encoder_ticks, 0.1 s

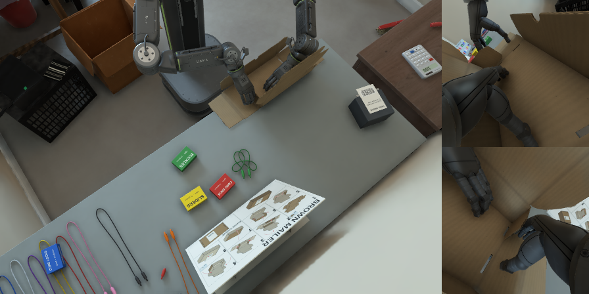R joints 72 42 -85 109 41 -74 71, 547 -125 814, 0 0 -100, 100 3 0, 61, tips 12 3 104, 18 76 105, 3 76 105, -10 77 102, -23 77 91. L joints 64 24 -69 69 94 -65 -54, 567 38 778, 1 -2 -100, -2 100 -2, 81, tips 13 31 88, 18 -110 90, 4 -110 91, -11 -111 87, -26 -105 69. Torso joints 623. Base. Camera 981 -598 1939, -26 21 -94, 60 80 1
2870,2525,1082,3286,2509,1210,2854,61,12,3,104,18,76,105,3,76,105,-10,77,102,-23,77,91,2777,2321,1262,2837,3122,1304,1428,81,13,31,88,18,-110,90,4,-110,91,-11,-111,87,-26,-105,69,623,0,0,2048

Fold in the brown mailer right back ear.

2890,2442,1042,3220,2501,1216,2891,61,12,2,104,18,75,106,3,77,105,-10,78,102,-23,79,90,2778,2318,1256,2831,3117,1299,1428,81,13,31,89,18,-110,90,4,-102,96,-11,-111,87,-26,-105,69,623,0,0,2048
